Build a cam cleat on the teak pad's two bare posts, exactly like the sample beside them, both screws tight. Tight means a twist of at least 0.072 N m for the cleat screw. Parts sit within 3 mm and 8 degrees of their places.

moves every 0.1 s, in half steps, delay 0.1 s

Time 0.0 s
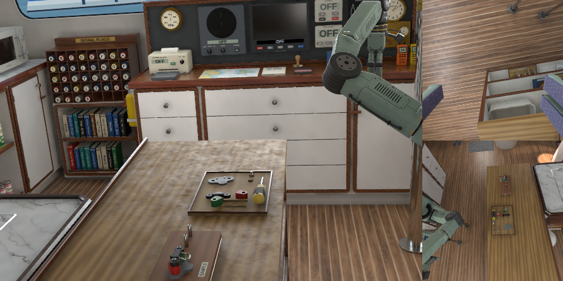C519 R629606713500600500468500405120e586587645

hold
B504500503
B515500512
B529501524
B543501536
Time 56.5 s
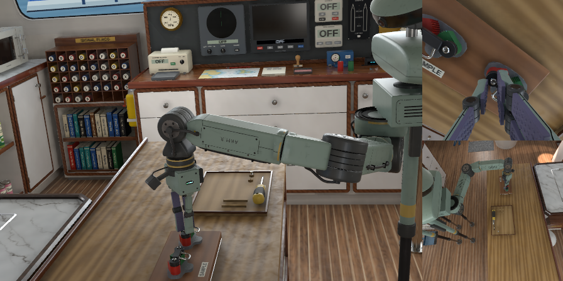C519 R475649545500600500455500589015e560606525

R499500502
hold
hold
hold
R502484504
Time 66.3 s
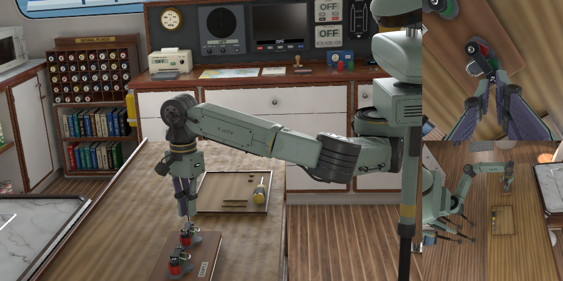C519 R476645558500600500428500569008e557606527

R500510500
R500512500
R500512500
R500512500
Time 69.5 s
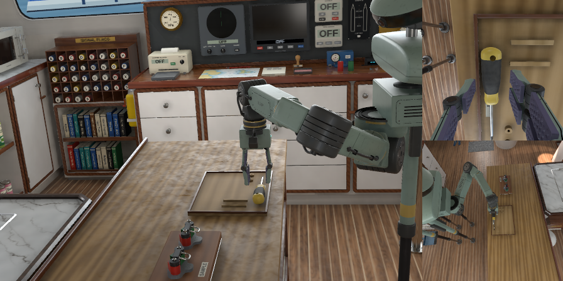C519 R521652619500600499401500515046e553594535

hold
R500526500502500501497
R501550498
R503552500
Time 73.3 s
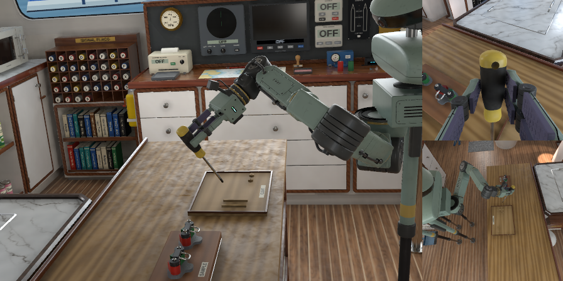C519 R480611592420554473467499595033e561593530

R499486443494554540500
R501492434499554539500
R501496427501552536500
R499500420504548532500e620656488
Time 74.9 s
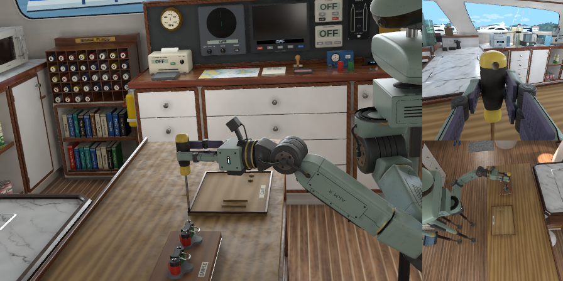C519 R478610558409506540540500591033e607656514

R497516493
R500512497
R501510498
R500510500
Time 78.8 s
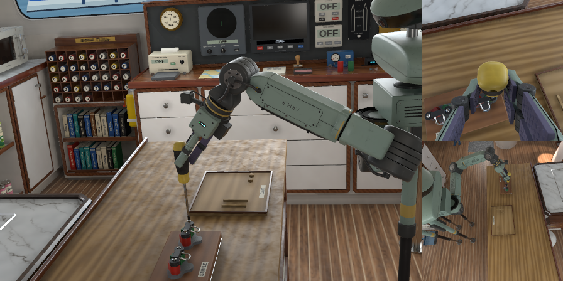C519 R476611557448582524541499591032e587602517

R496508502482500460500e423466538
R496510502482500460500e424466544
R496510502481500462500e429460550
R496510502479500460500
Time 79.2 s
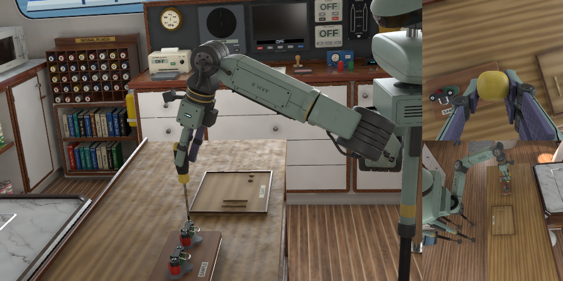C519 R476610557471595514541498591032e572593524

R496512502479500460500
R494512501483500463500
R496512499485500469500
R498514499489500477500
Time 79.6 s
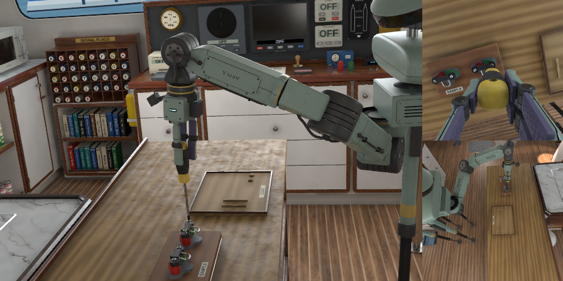C519 R475610558496600503541499591032e559586536

R501512498494498491500
R501512498498498499500
R500512497500500503500
hold
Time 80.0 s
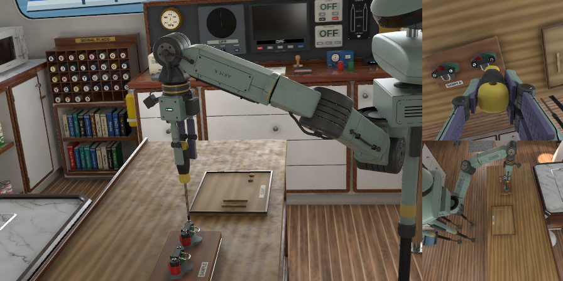C519 R475610558501600501540499591031e555585539

hold
R499508502500544500500
R500506503500588500500
R502506501500612500500
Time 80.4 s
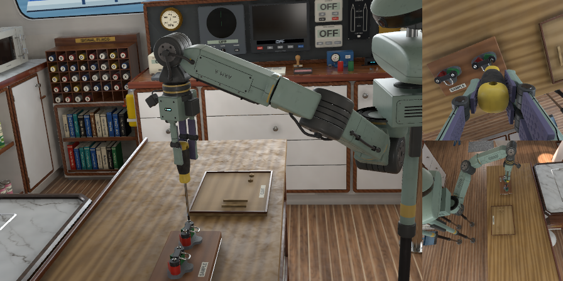C519 R475610558500600501558499582031e555586539

R501506498502612501500
R500506497503612500500
R498506499501610498500e495510496
R498506499501610498500e500500500
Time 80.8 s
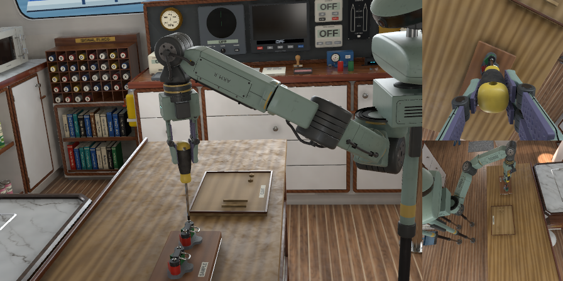C519 R475610557500600500599500515031e553590537

R498506499501612498500e503500500
R498506499501612498500
R498506499501610498500e498504499
R498506499501614498500e499500502
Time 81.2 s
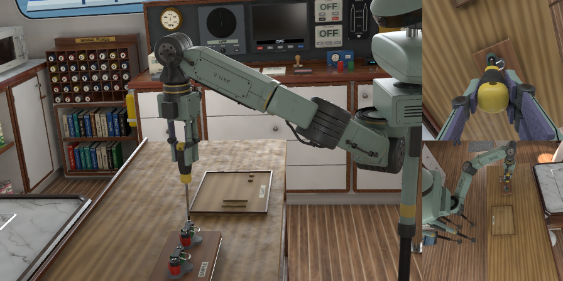C519 R475610557500600500580500440031e553590537

R498506499501614498500e499500502
R497506500501610498500e496502502
R497506500501602498500
R499506502500568500500e498502499
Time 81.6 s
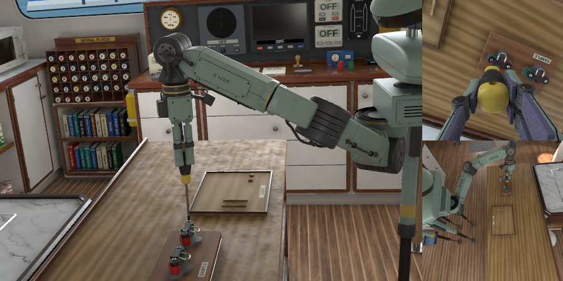C519 R475610557500600501514501401031e553590538

R499506502500530500500
hold
hold
R497498500
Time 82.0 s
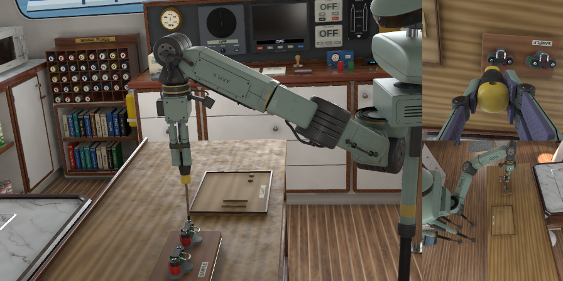C519 R475610557500600501493501400031e553590538

R496494502501492498500
R498492503500452500500e506480509
R500494503499410502500
R504498501500386500500
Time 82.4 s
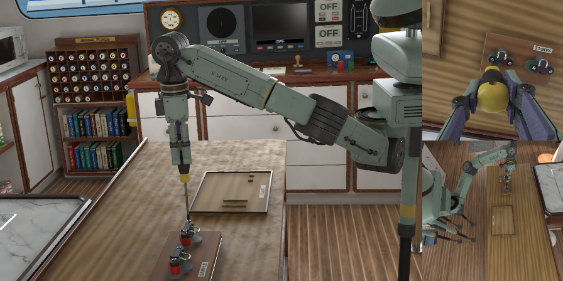C519 R474609557500600501514501401031e553588539

R503500500500380500500
R502500501498384499500
R502498501498380499500
R502498501500382500500
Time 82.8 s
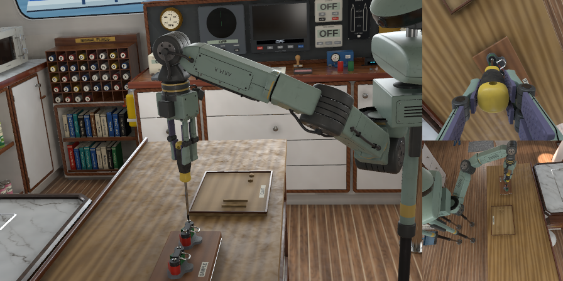C519 R475609557500600500584500446031e556584540

R502498501500380500500
R500500503500382500500e503494502
R500500503500384500500e498502499
R499500502500380500500e498504499
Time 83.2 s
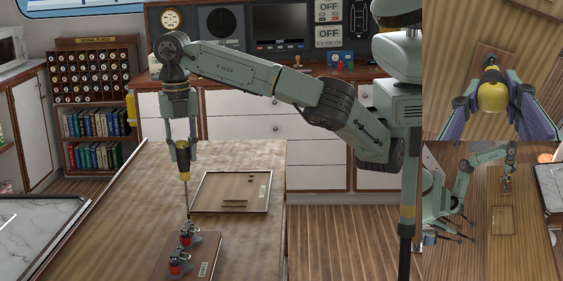C519 R475609558500600501596500529031e557580541

R499500502498384499500e497500500
R499498502498382499500e497500500
R499500502498380499500e499500502
R499500502500382500500e499500502
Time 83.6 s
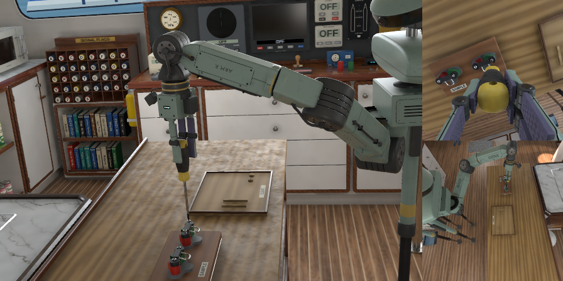C519 R475609558500600500542499591031e557581541

R499500502500382500500e499500502
R497500500500382500500e499500502
R498500499498380499500e499500502
R498498499498382499500e497500500
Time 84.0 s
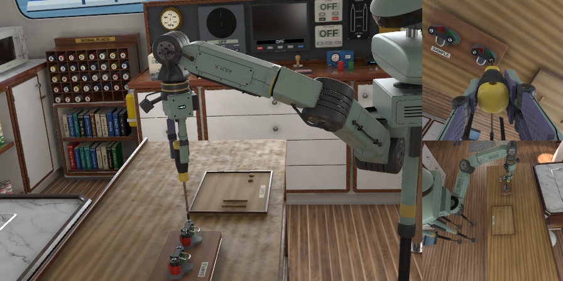C519 R474609558500600501458499591031e557581542

R498500499498382499500e497502500
R498500499500380500500e497502500
R498500499500390500500e499500502
R498498499500430500500
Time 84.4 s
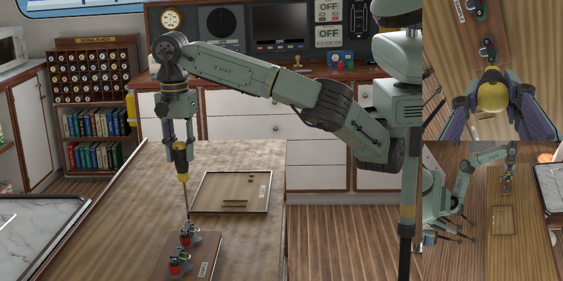C519 R474609558500600501404500529031e556581542

R500500500500472500500
R500500500
hold
hold
R502500501498500499500
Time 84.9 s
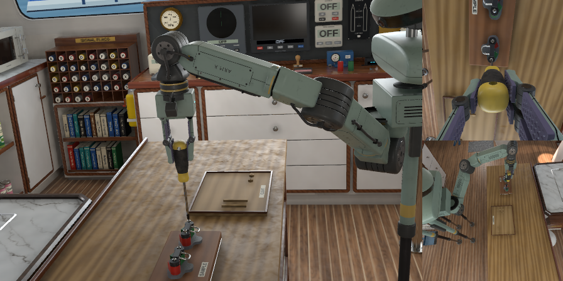C519 R474609558500600501400500508031e556581542

R503502500497500500500
R503506500
R501510498500508500500
R500508500500546500500
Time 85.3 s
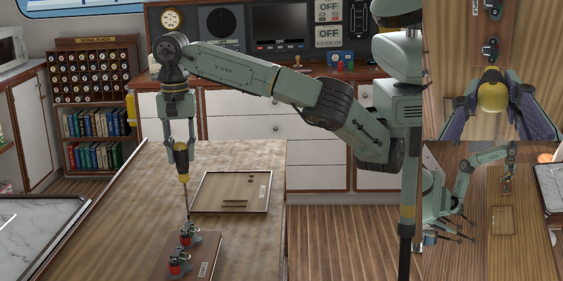C519 R474610558500600500400500508031e557581542

R502506501500588500500
R502506501500612500500
R502506501501618498500
R500506500500620497500
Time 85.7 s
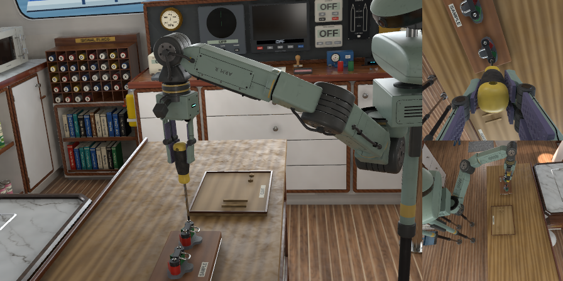C519 R474610558499600500417500556031e556584540

R502506501501618498500
R503506500501620498500
R501506498501620498500
R501506498500620497500
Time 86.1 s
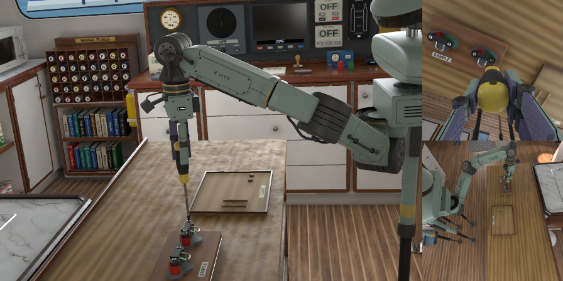C519 R475610558499600500488500599031e554588538

R501506498500618497500e497508498
R502506497501616498500e505500496
R501506496501618498500e504500498
R500506497500620497500e500502500
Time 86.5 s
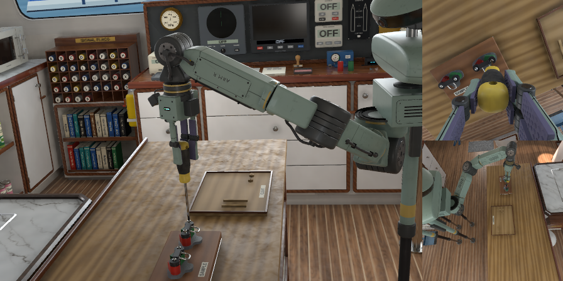C519 R475610558499600500566500575031e553590537

R500506497498620499500e498502499
R500506497498616499500e501502498
R498506496500618497500e500502500
R498506496500618497500e499500502
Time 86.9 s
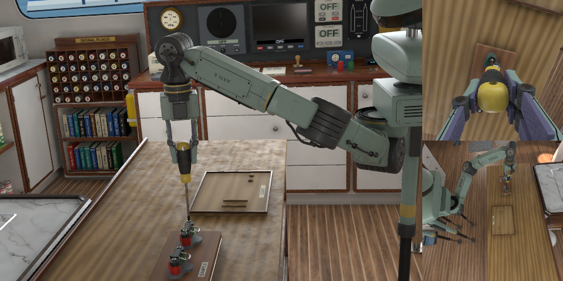C519 R475610558499600500600501499031e553590537

R498506496498620499500e500500500
R497506498500620500500e500502500
R497506498498618499500e497502500
R496506499498620499500e497502500
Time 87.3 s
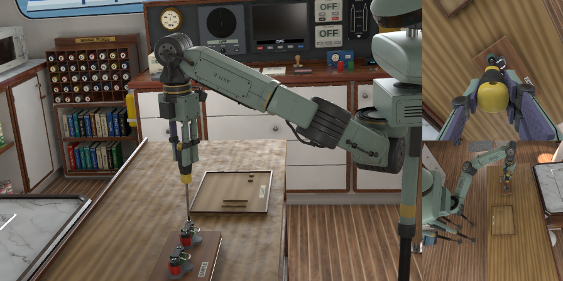C519 R475610557500600500566500425031e553590537

R497506500500610500500e500500500
R498506499500572500500
R498506499500530500500
hold
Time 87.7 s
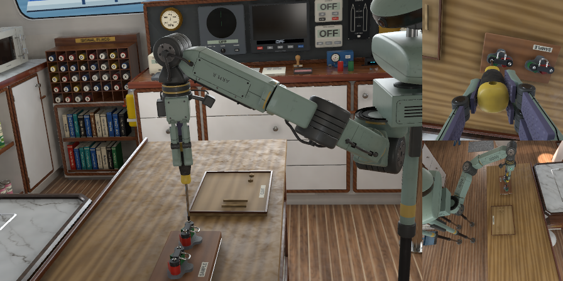C519 R475610557500600500500500400031e553590538

hold
R500498500
R500492500498492499500
R500490500498454499500e509480509
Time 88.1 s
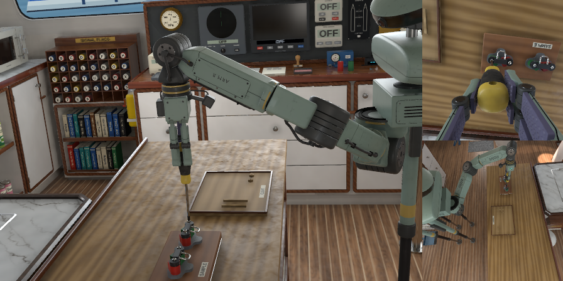C519 R475610557500600500498500400031e553590538

R502494501499410502500
R503498500499386502500
R502500501500384500500
R502500501500382500500
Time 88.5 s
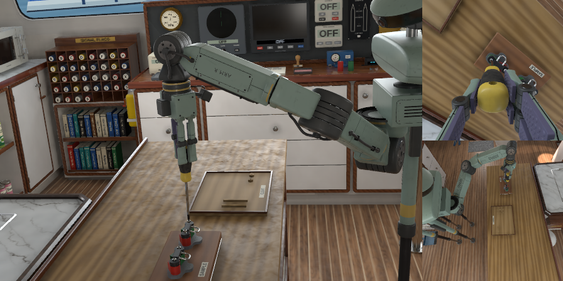C519 R475609557500600499558499419031e555586539

R502500501499384502500
R502498501499382502500e509490501
R502498501500382500500
R500500503502382501500
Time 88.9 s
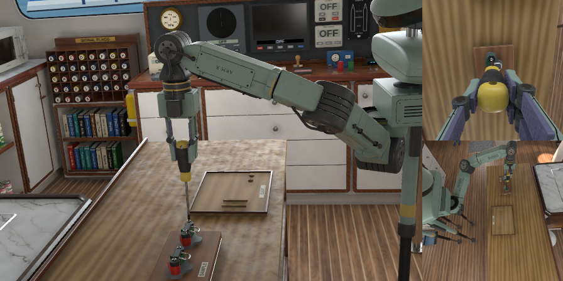C519 R475609557500600499599500490031e557582540

R500500503499380502500e505492504
R500498503499384502500e499500502
R498500503500382500500e496502502
R498500503500380500500e498500503
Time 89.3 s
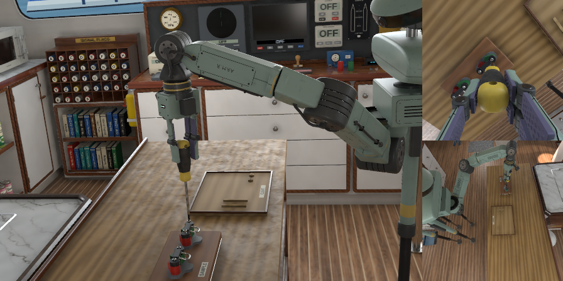C519 R475609558500600500573500569031e557581541

R499500502500382500500e499500502
R497500500499382502500e499500502
R497500500499382502500e497500500
R498500499500384500500e497500500
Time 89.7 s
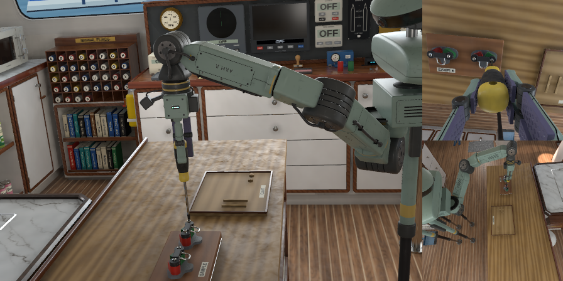C519 R475609558500600500496500600031e557581542

R498500499500382500500e497500500
R498498499500380500500e499500502
R498498499499380502500e499500502
R500500497499382502500e500500500
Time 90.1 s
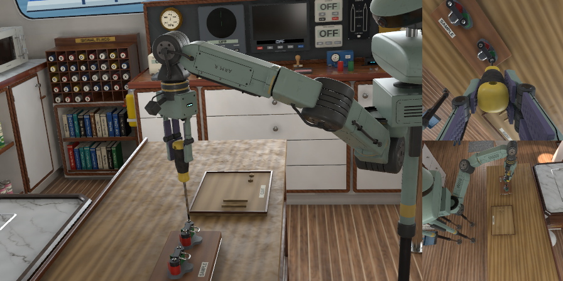C519 R474609558500600500421500562031e556581542

R500502497500390500500e500500500
R500506497500430500500
R500512500500480500500
R500510503500544500500
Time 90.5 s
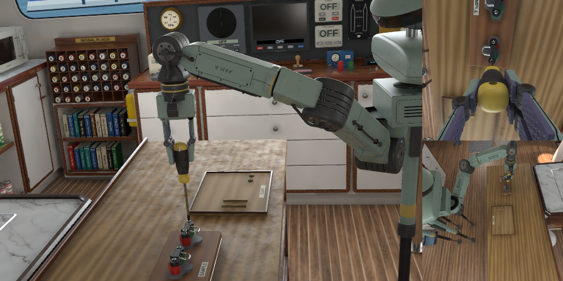C519 R474610558500600500400500504031e557581542

R500506503500592500500
R500506503501614498500
R500506500501620498500
R502506501501624498500
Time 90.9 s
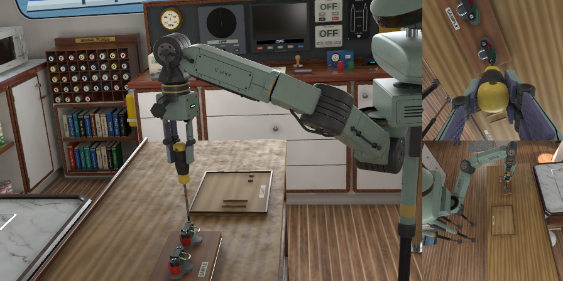C519 R474610558500600499422500563031e556584540

R503506500501622498500
R503506500501620498500
R501506498501622498500
R501506498500622497500e492514497
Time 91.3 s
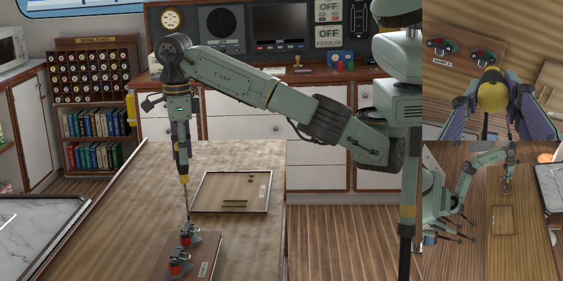C519 R475610558499600500498500600031e554588538

R501506498500622497500e497506498
R501506498500624497500e501502498
R502506497500620497500e501502498
R501506496500622497500e500502500
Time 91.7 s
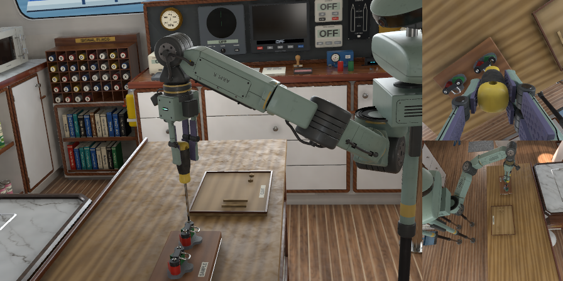C519 R475610558500600500575500566031e553590537

R501506496500622497500e500502500
R500506497498622499500e500502500
R500506497498622499500e500502500
R498506496498622499500e497502500
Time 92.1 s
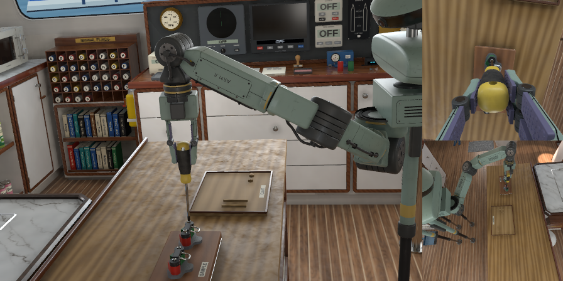C519 R475610558499600500599501484031e553590537

R498506496498620499500e497500500
R497506498498624499500e497500500
R497506498498620499500e497500500
R497506498498624499500e497500500
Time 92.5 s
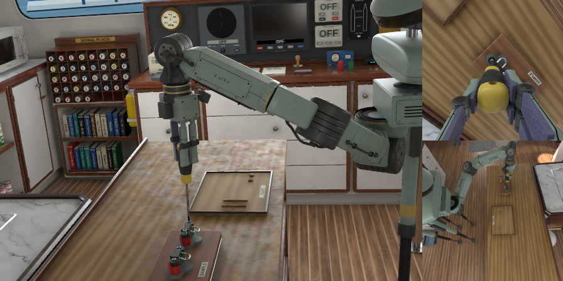C519 R475610557500600500552500415031e553590537

R497504498500614500500e500500500
R496498499500572500500
R497492500498522499500
R500490500497458500500e507480507
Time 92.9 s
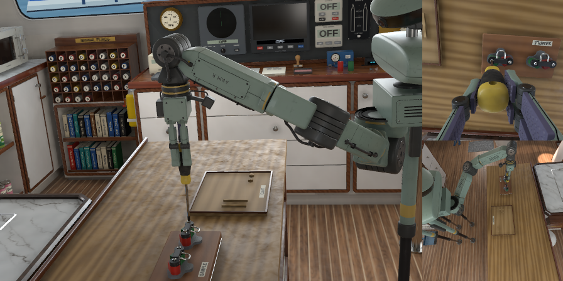C519 R475610557501600500491500400031e553590538

R503492500499410502500e516474504
R504498501500386503500e514482501
R502500501500380500500
R502500501500384500500
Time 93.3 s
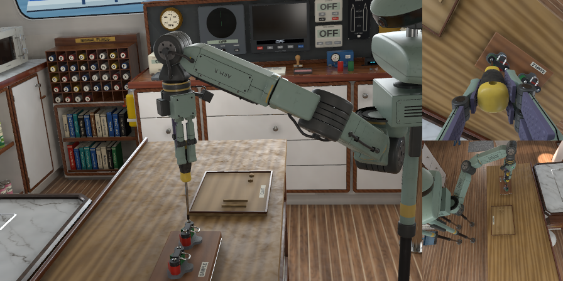C519 R475609557500600500551500414031e555586539

R502498501500382500500
R502500501499380502500
R502500501500380500500e506490502
R500500503500384500500e503498500
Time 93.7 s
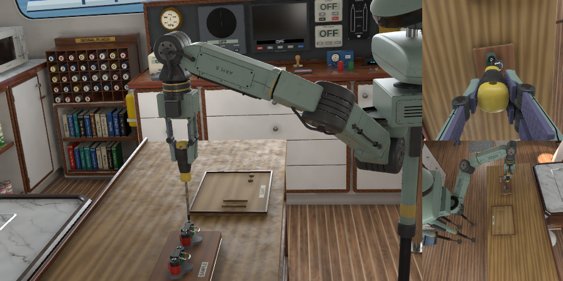C519 R475609557500600499599500484031e557582540

R500500503500384500500
R500500503499382502500e505490506
R499498502499380502500e502494504
R498498503500384500500e499500502
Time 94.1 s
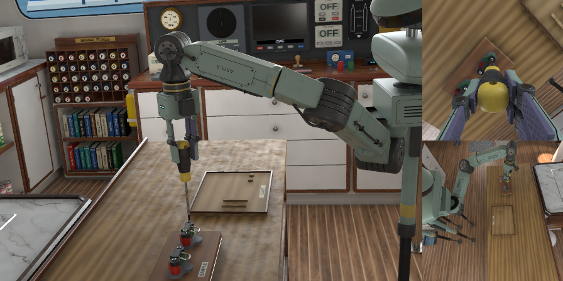C519 R475609558500600500578500563031e557581541

R498500503500382500500e497500500
R499500502500382500500e499500502
R498500499499380502500e499500502
R498500499499382502500e499500502
